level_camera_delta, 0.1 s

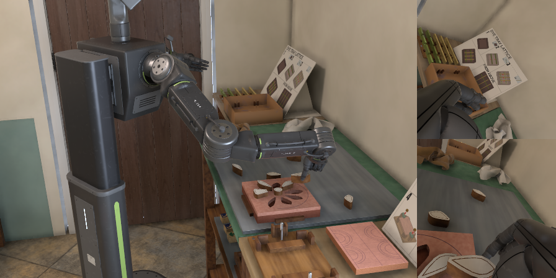R 284 709 1425, -28 95 14, 39 -2 92, 13, tips 13 22 104, 14 57 105, 5 38 53, -9 35 47, -18 35 43. L -40 487 2069, 90 15 -40, -34 -32 -88, 81, tips 13 10 103, 18 -89 104, 3 -89 105, -11 -90 102, -24 -88 86. Base. Camera 811, -1 38 93, 100 3 0

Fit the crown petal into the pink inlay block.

R481507488501466501487t501510497i500491497r500499501l500500500 L500500501 B500500500
